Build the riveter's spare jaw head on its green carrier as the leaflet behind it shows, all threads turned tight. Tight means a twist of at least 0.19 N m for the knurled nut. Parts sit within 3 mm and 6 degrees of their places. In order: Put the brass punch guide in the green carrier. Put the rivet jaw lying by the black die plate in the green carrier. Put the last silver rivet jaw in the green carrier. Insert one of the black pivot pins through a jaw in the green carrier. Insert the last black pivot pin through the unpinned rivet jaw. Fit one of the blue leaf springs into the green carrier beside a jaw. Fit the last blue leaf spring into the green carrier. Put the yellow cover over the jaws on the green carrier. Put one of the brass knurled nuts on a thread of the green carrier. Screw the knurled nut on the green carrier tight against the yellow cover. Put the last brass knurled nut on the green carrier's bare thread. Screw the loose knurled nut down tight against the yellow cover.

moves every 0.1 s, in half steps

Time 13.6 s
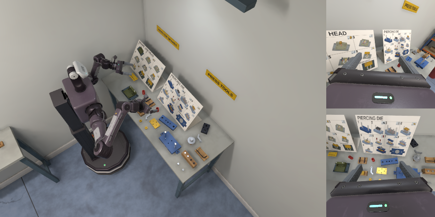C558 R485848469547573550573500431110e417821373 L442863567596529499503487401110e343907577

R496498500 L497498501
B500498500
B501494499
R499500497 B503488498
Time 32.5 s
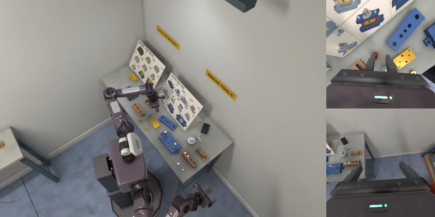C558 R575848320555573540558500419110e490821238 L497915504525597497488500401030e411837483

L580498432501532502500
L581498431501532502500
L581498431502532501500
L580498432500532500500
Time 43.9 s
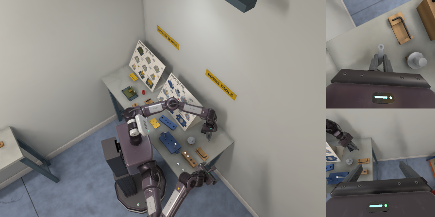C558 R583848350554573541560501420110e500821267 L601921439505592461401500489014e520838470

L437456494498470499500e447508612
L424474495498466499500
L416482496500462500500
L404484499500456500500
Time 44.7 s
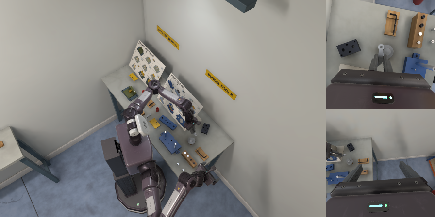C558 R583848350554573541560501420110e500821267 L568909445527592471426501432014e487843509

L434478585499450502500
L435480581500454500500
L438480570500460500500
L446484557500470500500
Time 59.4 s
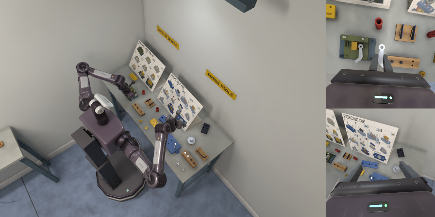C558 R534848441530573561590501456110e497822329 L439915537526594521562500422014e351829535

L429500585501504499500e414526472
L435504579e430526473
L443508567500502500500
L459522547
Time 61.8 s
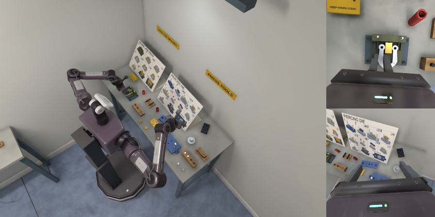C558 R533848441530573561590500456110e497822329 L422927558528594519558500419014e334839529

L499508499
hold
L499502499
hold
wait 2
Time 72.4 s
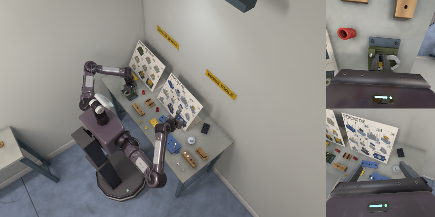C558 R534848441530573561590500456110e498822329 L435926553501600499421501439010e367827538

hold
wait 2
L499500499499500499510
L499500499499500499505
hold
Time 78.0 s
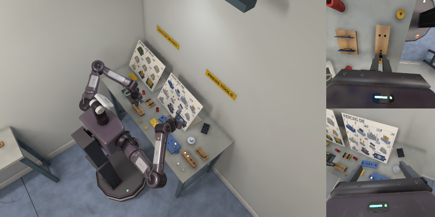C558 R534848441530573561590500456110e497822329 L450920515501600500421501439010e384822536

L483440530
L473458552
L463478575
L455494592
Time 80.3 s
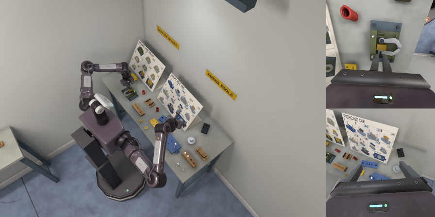C558 R534848441530573561590500456110e497822329 L428921563501600499421500439010e362826537

L499498499
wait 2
L499500499
L499502499
L499504499
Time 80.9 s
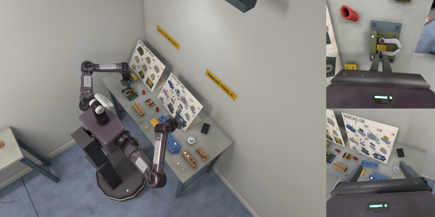C558 R534848441530573561590500456110e497822329 L428921563501600499421500439010e362826537

L499506499
L499510499
L497512500
L497512500
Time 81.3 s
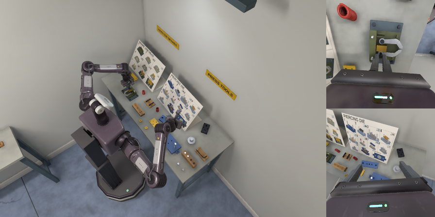C558 R534848441530573561590500456110e497822329 L428923563501600499421500439010e363827537

L499510499
L499510499
L499510499
L497508497
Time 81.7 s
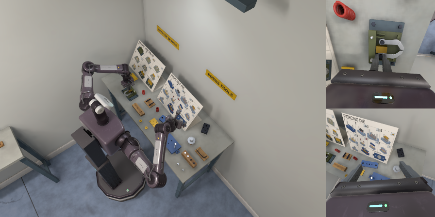C558 R534848441530573561590500456110e497822329 L428926563501600499421500439010e363828537

L497506497
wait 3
L499498499500500500510
L499498499500500500505
hold
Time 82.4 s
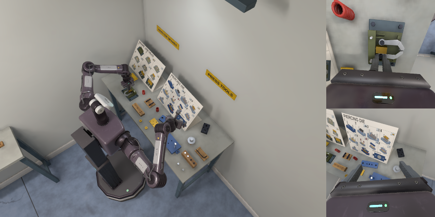C558 R534848441530573561590500456110e497822329 L428927563501600499421500439010e363828537

hold
hold
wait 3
L500486500e504488498
L500472500500498500500
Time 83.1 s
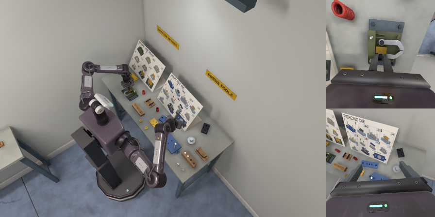C558 R534848441530573561590500456110e498822329 L428926563501600499421500439015e363827537

L508456494499490499500
L518450484497478497500
L537462469496460493500
L555478458494446492500
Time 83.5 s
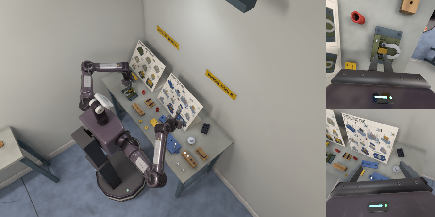C558 R533848441530573561590500456110e498822329 L433917559504600498433501426015e363825537

L561490455493440490500
L562498457492438488500
L561498458495438487500
L559498460497436486500
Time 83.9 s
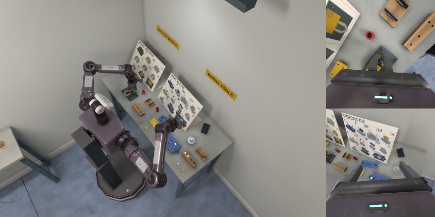C558 R534848441530573561590500456110e498822329 L447916550513599497473501404015e367827538

L558498461497436486500e520508502
L558498461500436486500
L561496461502436486500
L561498461502436486500
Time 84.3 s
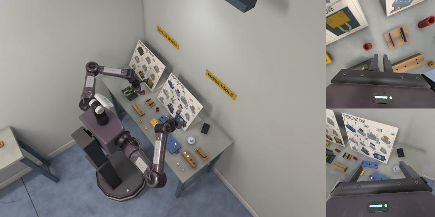C558 R534848441530573561590500456110e497822329 L460915542523597506521501402015e372829538

L560504463504440487500
L553512467504448490500
L536526476503460491500
L518538487503472494500
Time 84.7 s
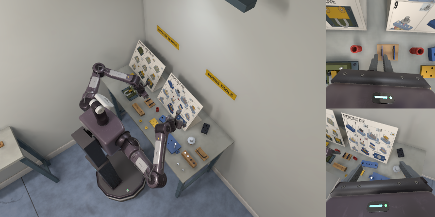C558 R534848441530573561590501456110e497822329 L472918535526595518557500418015e384832538

L504536496
L499524499501496499500
L497512500
L497502500
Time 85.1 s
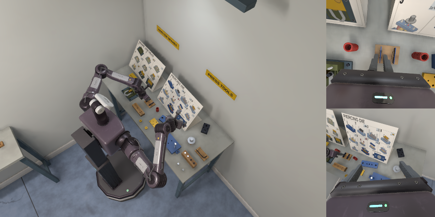C558 R534848441530573561590500456110e497822329 L473924534526594520562500421015e386835538

hold
hold
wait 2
L496498502
hold
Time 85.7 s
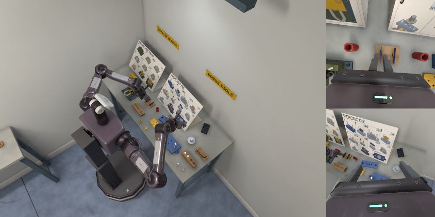C558 R534848441530573561590500456110e497822329 L472924535526594520562500421015e386835538

hold
hold
L496504499
L496510499
L496516499
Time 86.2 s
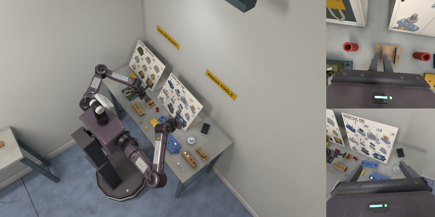C558 R534848441530573561590500456110e497822329 L472926534526594520562500421015e386836538

L499518499500502500500
L499514499e507500498
L497508500
hold
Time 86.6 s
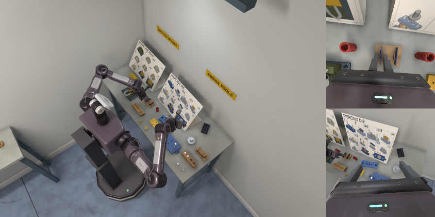C558 R534848441530573561590501456110e497822329 L472929534526594520561500421015e387836538

hold
hold
L497500500499500499485
hold
L497498500500500500500
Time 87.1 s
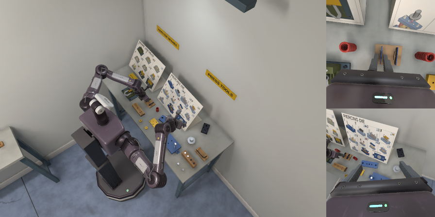C558 R534848441530573561590500456110e497822329 L472929534527594520561499421011e386837538

hold
L499498499
hold
hold
hold
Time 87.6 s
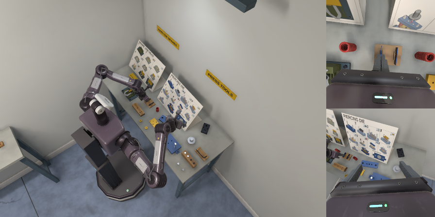C558 R534848441530573561590500456110e497822329 L472929534526594520561500421001e387837538

L497490500
L497476500
L497454500
L494438500
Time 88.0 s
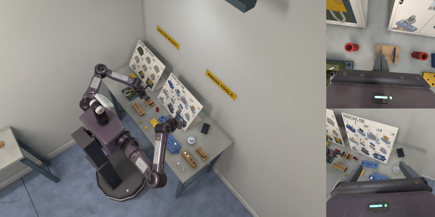C558 R534848441530573561590500456110e497822329 L472924534526594520561500421001e386834538

L482436505
L466444510
L443464518
L423482527
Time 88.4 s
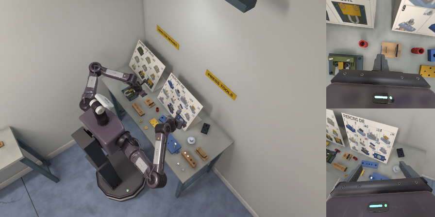C558 R534848441530573561590501456110e497822329 L463912537526594520561500421001e377830538

L411492531
L405498532e408508493
L406500530e406508486
L410502529e412512480
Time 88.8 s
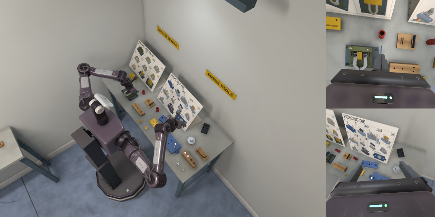C558 R533848441530573561590500456110e498822329 L446911543527594520561500421001e355832537

L426512524
L444524519
L465538511
L483542503
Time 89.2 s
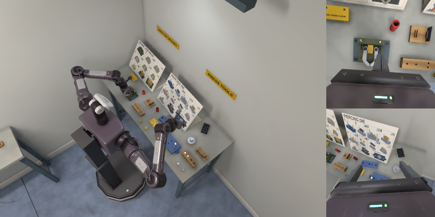C558 R533848441530573561590500456110e498822330 L433918548526594520561499421001e342836533

L496532502
L499520499
L499508499
hold
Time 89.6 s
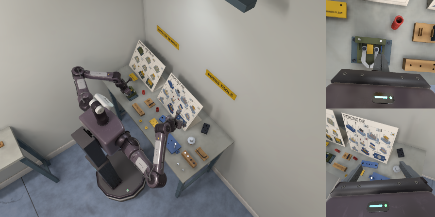C558 R534848441530573561590500456110e498822330 L433922548526594520561500421001e343837533

hold
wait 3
L500500497
hold
hold
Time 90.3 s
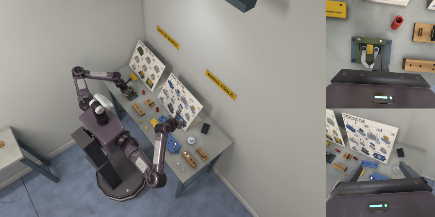C558 R534848441530573561590500456110e498822330 L433922548526594520561500421001e343837533

hold
L501502499
L503506500501500501500
L503508500
L501506499
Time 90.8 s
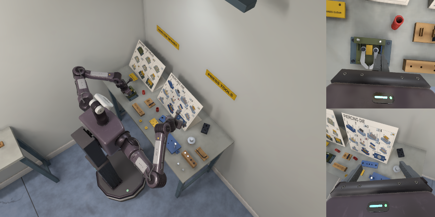C558 R534848441530573561590500456110e498822330 L433923548526594520561501421001e344838534

L499508499
L497510500
L497508497
L499504499
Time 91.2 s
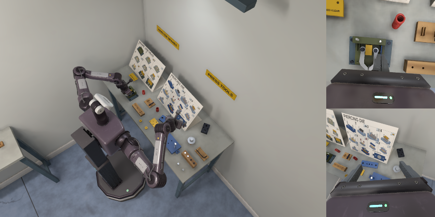C558 R533848441530573561590500456110e498822330 L433925548526595520561501421001e345838534

hold
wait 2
L499498499500500500512
hold
hold
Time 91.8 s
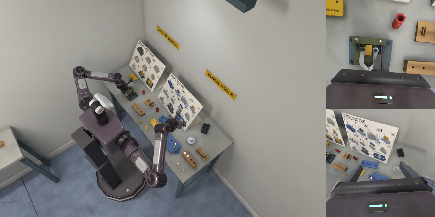C558 R533848441530573561590500456110e498822330 L433926548525595520561501421001e345838534

hold
hold
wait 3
L499490499
L500478497
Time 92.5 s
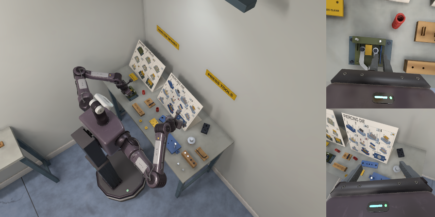C558 R534848441530573561590500456110e498822330 L433926548525595520561501421013e345838534

L504462496
L512454492
L535462480
L557476468e564478519
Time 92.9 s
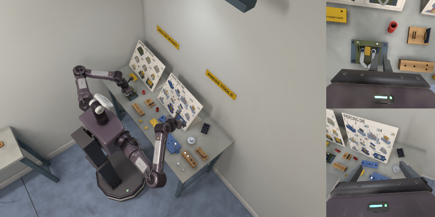C558 R533848441530573561590500456110e498822330 L437917546526594520561501421013e348835535

L575488461e586474520
L585496456
L589498452
L589498452
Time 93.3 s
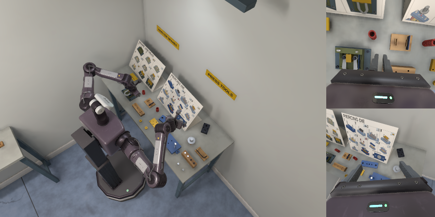C558 R534848441530573561590500456110e498822330 L453916538525595520561501421013e368831538

L588498453
L583500455500500497500
L572506461
L558516470e569504485
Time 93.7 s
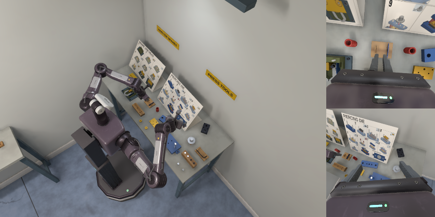C558 R534848441530573561590500455110e497822329 L474916527526594520561500421013e389831536

L536528482
L515536490
L501532496
L497520500
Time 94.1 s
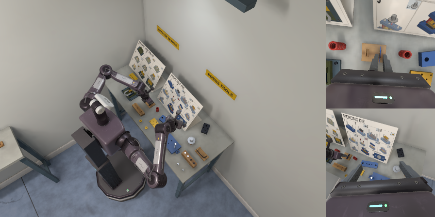C558 R534848441530573561590500456110e497822329 L480923524526594520561500421013e396834535

L496510502
hold
hold
hold
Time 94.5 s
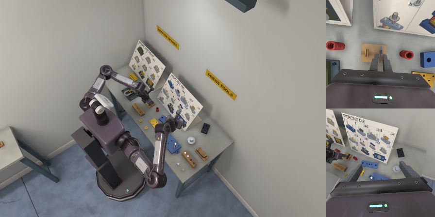C558 R534848441530573561590500456110e497822329 L480925525526594520561500421013e396835535

hold
hold
hold
L496498502
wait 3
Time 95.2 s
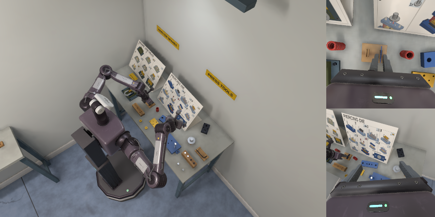C558 R534848441530573561590500456110e497822329 L479924525526594520561500421013e396835535

L499504499
L499510499
L497516500
L497518500
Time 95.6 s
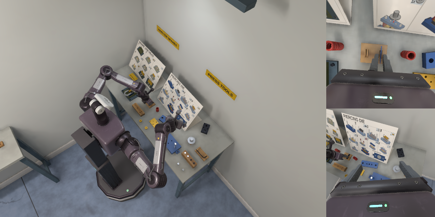C558 R534848441530573561590500456110e497822329 L480927525526594520561500421013e396836535

L496514499
L497508500
L497502500
hold
hold
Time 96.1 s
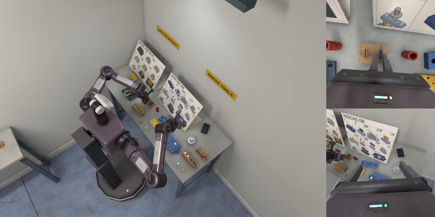C558 R534848441530573561590500456110e497822329 L480929525526594520561500421013e396837535

hold
L497498500500500500487
hold
hold
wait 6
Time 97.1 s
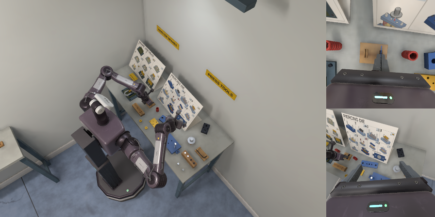C558 R534848441530573561590500456110e497822329 L480929525526594520561500421001e397837535

hold
hold
hold
L497488500
L497474500
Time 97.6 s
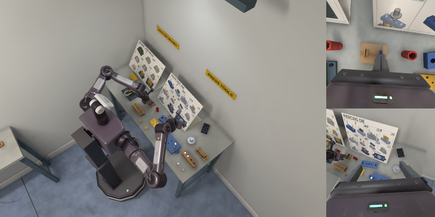C558 R534848441530573561590500456110e497822329 L480927525526594520561500421001e396837535

L497452500
L493436502
L479436511
L463448523
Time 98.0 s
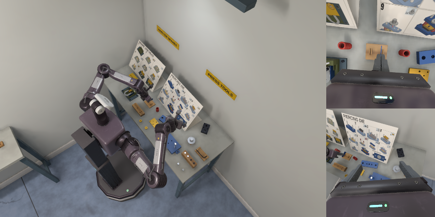C558 R534848441530573561590501456110e497822329 L478916526526594520561500421001e393831536

L442468536e437484512
L424486547e420492513
L414496554e408502510
L410500555e407506503
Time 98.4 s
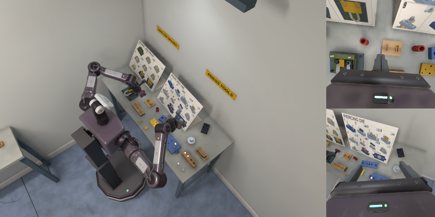C558 R534848441530573561590500456110e498822329 L461912537526594520561500421001e375829538

L411500554
L413498555
L413498555
L411500554
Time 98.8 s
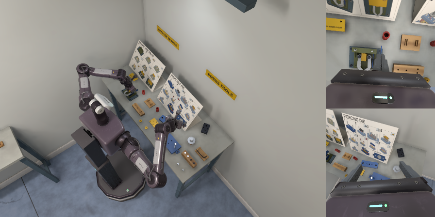C558 R534848441530573561590500456110e498822329 L442912549526594520561500421001e353832536

L411500554
L416502552
L428510545
L443522535
